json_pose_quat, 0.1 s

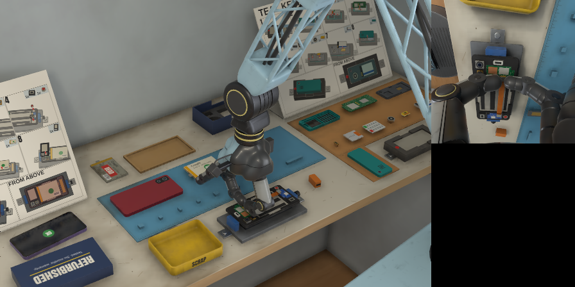R 548 72 890, 1 0 -100, 100 -8 1, 3, tips 0 -14 158, 30 122 160, 0 12 160, -30 118 163. Camera -302 940 1872, 61 -56 -56, -67 -74 1
{"arm": {"position": [0.548, 0.072, 0.890], "rotation": [0.002, 0.736, 0.677, 0.003], "gripper": 0.003, "thumb": [0.000, -0.014, 0.158], "index": [0.030, 0.122, 0.160], "middle": [0.000, 0.012, 0.160], "ring": [-0.030, 0.118, 0.163]}}

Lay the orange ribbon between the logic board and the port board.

{"arm": {"rotation": [0.002, 0.734, 0.679, 0.003], "gripper": 0.001, "thumb": [0.000, -0.014, 0.157], "index": [0.030, 0.122, 0.159], "middle": [0.000, 0.011, 0.160], "ring": [-0.030, 0.123, 0.159]}}
